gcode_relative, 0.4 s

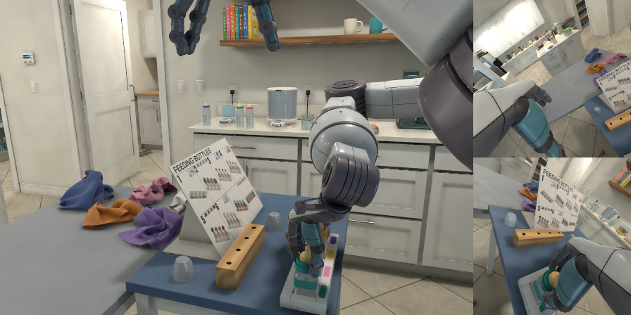R 601 39 103, -1 -1 -100, 57 -82 0, 52, tips 21 21 153, 30 93 155, 6 93 154. L 716 213 568, 0 0 -100, -100 0 0, 119, tips 22 14 152, 30 -130 154, 6 -130 154. Base. Camera 529 785 535, 29 -93 -25, -96 -29 -2

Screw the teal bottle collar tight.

T1 G91 G1 X-1.4 Y2.4 Z0.5 A0.4 B0.1 C36.6 S63.4
T1 M100 (thumb) -0.1 -2.9 -0.2
T1 M100 (index) 0.0 5.3 0.0
T1 M100 (middle) 0.0 4.4 0.1
